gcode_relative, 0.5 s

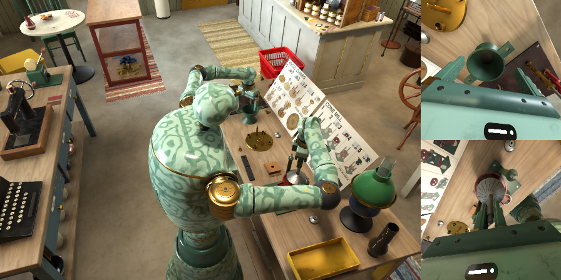R 449 -27 231, 1 0 -100, -63 -78 0, 14. L 433 559 129, 0 1 -100, -55 84 0, 110. Base. Camera -99 -722 1174, 16 70 -69, 96 -26 -4

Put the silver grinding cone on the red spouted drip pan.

T1 G91 G1 X0.6 Y0.8 Z-12.2 A-0.4 B0.3 C-0.5 S0.0
